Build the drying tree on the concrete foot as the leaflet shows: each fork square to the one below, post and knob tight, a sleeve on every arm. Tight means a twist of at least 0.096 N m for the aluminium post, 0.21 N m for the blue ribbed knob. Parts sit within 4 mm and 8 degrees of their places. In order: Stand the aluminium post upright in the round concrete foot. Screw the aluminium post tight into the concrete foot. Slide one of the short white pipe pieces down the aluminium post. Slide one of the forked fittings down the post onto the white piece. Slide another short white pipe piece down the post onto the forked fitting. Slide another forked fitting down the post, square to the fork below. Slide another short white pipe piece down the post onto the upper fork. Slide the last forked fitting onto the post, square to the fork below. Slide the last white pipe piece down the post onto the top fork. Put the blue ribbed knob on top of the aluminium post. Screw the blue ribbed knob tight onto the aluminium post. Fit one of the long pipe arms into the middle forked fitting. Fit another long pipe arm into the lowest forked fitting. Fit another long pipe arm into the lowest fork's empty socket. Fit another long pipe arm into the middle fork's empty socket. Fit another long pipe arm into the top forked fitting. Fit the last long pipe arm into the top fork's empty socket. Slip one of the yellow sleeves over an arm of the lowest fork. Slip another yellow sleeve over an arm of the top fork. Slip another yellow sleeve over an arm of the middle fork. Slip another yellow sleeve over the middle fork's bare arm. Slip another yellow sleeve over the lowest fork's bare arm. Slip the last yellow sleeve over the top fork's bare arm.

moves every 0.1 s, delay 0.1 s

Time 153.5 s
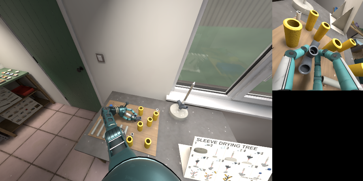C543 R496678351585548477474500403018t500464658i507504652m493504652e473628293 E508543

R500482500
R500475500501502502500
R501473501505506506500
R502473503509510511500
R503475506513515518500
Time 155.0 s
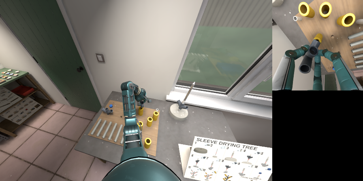C543 R512645370504596526402509483017t500464658i507504652m493504652e497630299 E508543

R536482516528526514500
R534479516527526515500
R532477515527525517500
R530476514527525519500
R529475512527525520500
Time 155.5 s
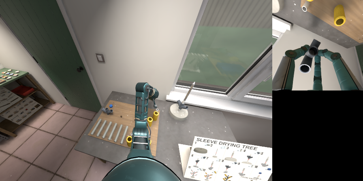C543 R531632379501571570408474528017t500464658i507504652m493504652e508632296 E508543

R527474510526524521500
R525476509523522521500
R515485505514514513500
R505495502
hold
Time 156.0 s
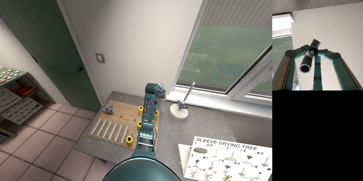C543 R541622384510547588430440540017t500464658i507504652m493504652e513632295 E508543

R499500500500500500500
hold
R502498500502501502500
R512490502510510510500
R523481504518520519500
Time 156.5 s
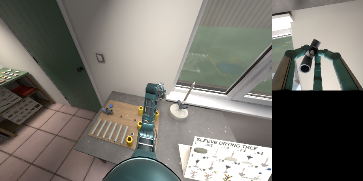C543 R543620384513542590437433540017t500464658i507504652m493504652e515632295 E508543

R529477503521524523500
R530477502521525524500
R531476500521525525500
R531475498521525526500
R532472497520525526500
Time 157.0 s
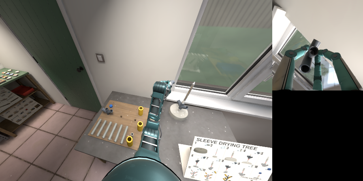C543 R560607385543518589493403523017t500464658i507504652m493504652e521629297 E508543

R532468497520524526500
R532464496521523527500
R532462495521522528500
R532459493521520529500
R532460492521519529500
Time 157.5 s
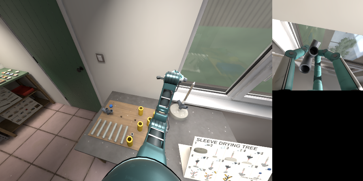C543 R579587382570517570544413477017t500464658i507504652m493504652e531616304 E508543

R533465490521520529500
R533472489520520529500
R533481489519520530500
R533489490518520530500
R530498491517519529500
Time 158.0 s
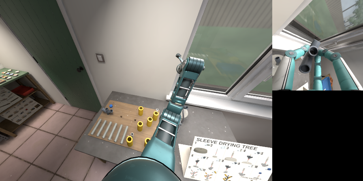C543 R597574376578537550562463431017t500464658i507504652m493504652e545602306 E508543

R526505492516517527500
R520511494513513521500
R513513496509509514500
R506513498504505507500
R501509500
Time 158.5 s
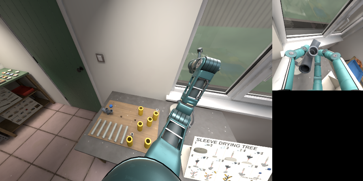C543 R607580373572555542551499414017t500464658i507504652m493504652e550601303 E508543

R499504500500500500500
R499501500
R500500499
hold
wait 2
R499501500501500503500
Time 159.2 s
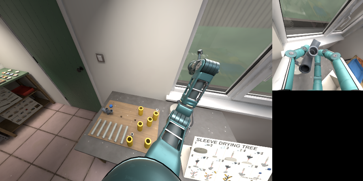C543 R607581373572555542551499414017t500464658i507504652m493504652e550602302 E508543

R499502500502500505500
R500504500502500504500
R501506500
R500510500
R499513500
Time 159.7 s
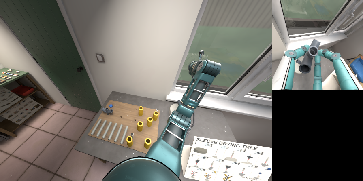C543 R607583373569558544551504414017t500464658i507504652m493504652e550604301 E508543

R499518500
R500522501
R500526500
R500528500
R500529500i499499499m501499499
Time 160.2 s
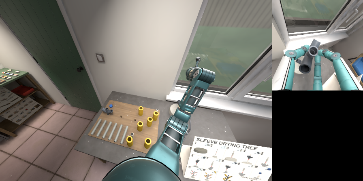C543 R607595373569558544551504414017t500464658i507504652m494504652e548612297 E508543

R500529500i498499498m502499499
R500529500i497498497m503498498
R500532500i494497496m505497497
R500539500i493496496m507496497
R500545500i491495496m508495497
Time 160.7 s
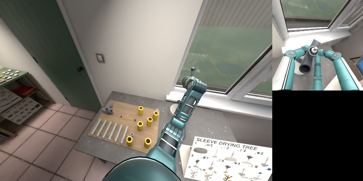C543 R607612373569557544551504414018t500465658i507504651m493504652e543622292 E508543

R500545500
R499542500
R499534500
R500525500
R500516500
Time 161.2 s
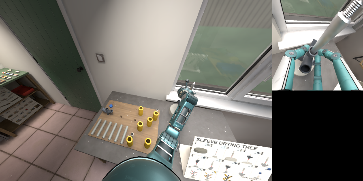C543 R607634373569557544551504414018t500465658i507504652m493504653e538630286 E508543

R500510500
R500504500
hold
hold
Rt500495499i506503500m494503500
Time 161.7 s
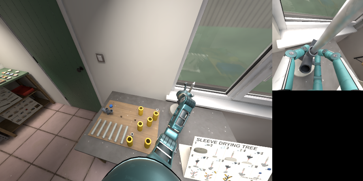C543 R607638373569557544551504414018t500465658i507504652m493504653e538631285 E508543

Rt500487499
Ri506503500
Rt500487498i506503499m494503499
Rt500491497i506503500m494503500
Rt500495497i507504501m493504500
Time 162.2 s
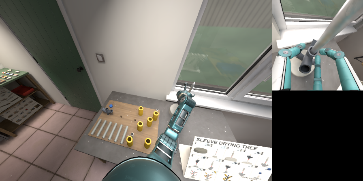C543 R607638373569557544551504414041t500448655i515509651m486508652e538631285 E508543

Rt500500498m494504501
Rt500503499
Rt500503499
hold
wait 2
R496497498
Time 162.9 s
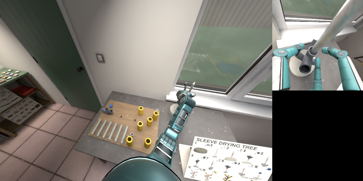C543 R607638373569557544551504414048t500450653i520511653m480512653e538631285 E508543

R492493495
R485489491
R479486489499499500500
R470488491498493502500
R464496496496487504500
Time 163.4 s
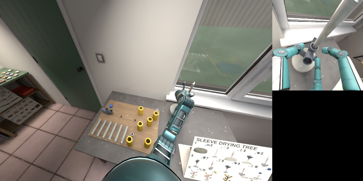C543 R599633369568558545553504415048t500450653i520511653m480512653e534635283 E508543

R460510504492481506500
R459525510488476507500
R462538512485475507500
R466547511483476507500
R467551507483477508500
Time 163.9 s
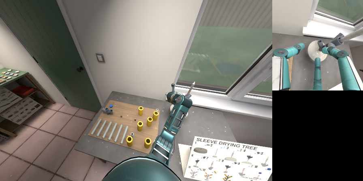C543 R577645373541574553581496442048t500450653i520511653m480512653e534633286 E508543

R466551503483477509500
R467546500485478509500
R468540497488481508500
R476527497492487506500
R485516498495492503500
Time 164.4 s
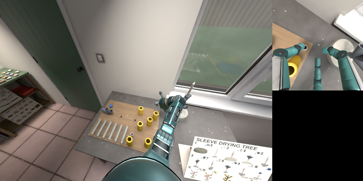C543 R558671373510591540598499479048t500450653i520511653m480512653e534628291 E508543

R493507499497496501500
R497503499
hold
R500500500500500501500
hold
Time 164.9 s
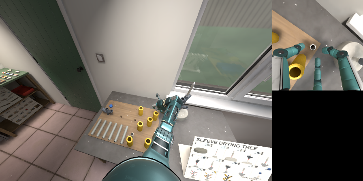C543 R555674372506593537599500484048t500450653i520511653m480512653e534627292 E508543

hold
R500505501
R500512503
R499519505
R499522505500500499500
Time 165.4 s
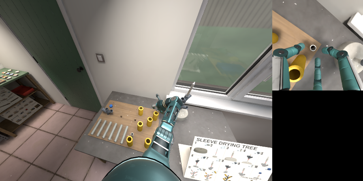C543 R555677373506593537599501484048t500450653i520511653m480512653e535627293 E508543

R500519504
R500513502
R500507501
hold
R500500501
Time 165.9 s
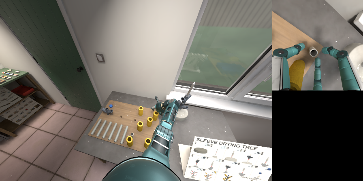C543 R555685375506593537599500484048t500450653i520511653m480512653e535625294 E508543

hold
R500500500
hold
Rt500511500i496497501m504497501
Rt500506503
Rt500505503i496497501m504497501
Rt500505503i495497500m505497500
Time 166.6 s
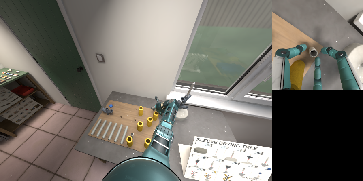C543 R555685375506593537599500484039t500456655i517510654m483510654e535625294 E508543

Rt500506502i494497499m506497499
Rt500508501i493496498m506496498
Rt500510500i493496498m507496498
Rt500511499m506496498
Rt500511499i497498499
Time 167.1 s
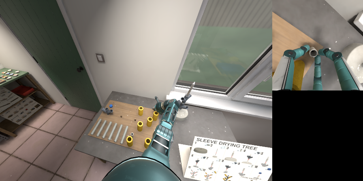C543 R555685375506593537599500484018t500468657i508505652m491505652e535625294 E508543

Rt500511499
Rt500511499i497498499m504497499
Rt500513497i495497497m507496497
Ri494496496
R500500500i492495495m509495495
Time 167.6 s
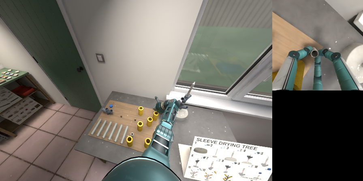C543 R555685375506593537599500484013t500473658i507504652m492505653e535625295 E508543

R500496500i491495494m510495494
R500491501
R503480503498502500500
R506470505496506500500
R512459509494512499500
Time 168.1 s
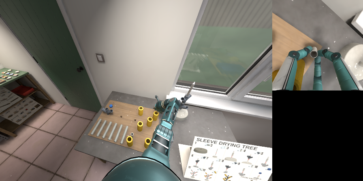C543 R556679376507593535598499481012t500473658i506503651m493504652e535623296 E508543

R517451512491517498500
R521445514491521498500
R524442513492523498500
R524441510493525499500
R524440508495525501500
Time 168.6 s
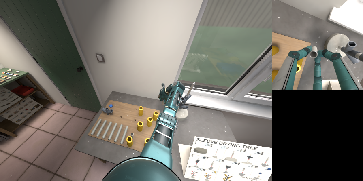C543 R567650382519597516585492448011t500472658i505503650m493504652e540604308 E508543

R524440506498525502500
R525441503500525502500
R525441501502525502500
R524440500503524502500
R524440498504525502500
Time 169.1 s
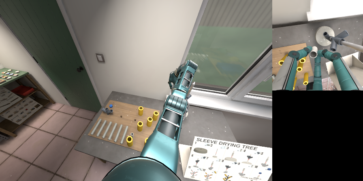C543 R580617383519598504552494415011t500472658i505503650m493504652e546578312 E508543

R526442496505525502500
R531450491505525500500
R536459486504524498500
R536471484502520497500
R532483484501515497500
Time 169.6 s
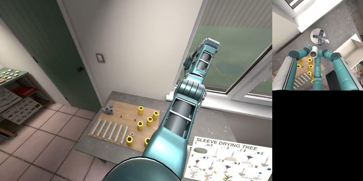C543 R597590379520598503508501400011t500472658i505503650m493504652e552558309 E508543

R521493489500510497500
R511498495500505498500
R504500499
R501500500500500499500
hold
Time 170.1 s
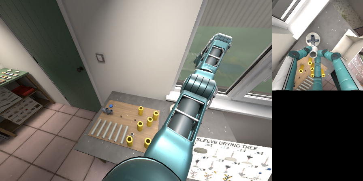C543 R606587374523597500495502400011t500472658i505503650m493504652e554555307 E508543

hold
hold
R500503500505499502500
R500505499510499504500
R501507498508499503500
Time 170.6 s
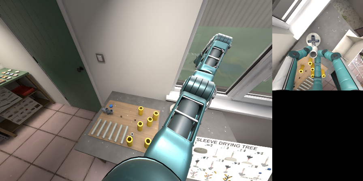C543 R606588374522597506496507400011t500472658i505503650m493504652e556565307 E508543

R501507498
R499510499
R499513500
R499518501
R500521501
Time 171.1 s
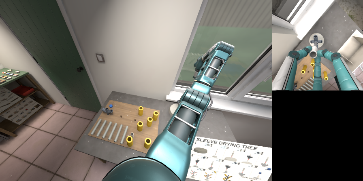C543 R606594374520597511496512401011t500472658i505503650m493504652e557573306 E508543

R500526500
R500528500
R500527500500501495500
R499525501500501489500
R496522502499502480500
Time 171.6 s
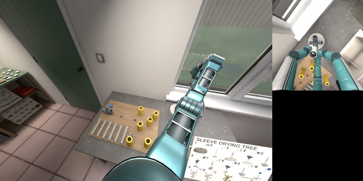C543 R606608374526596511496512401011t500472658i505503650m493504652e553589306 E508543

R496519502498504471500
R495519501499505466500
R496520501499505466500i501501501
R497525501499503473500i501501502
R498529501499501483500
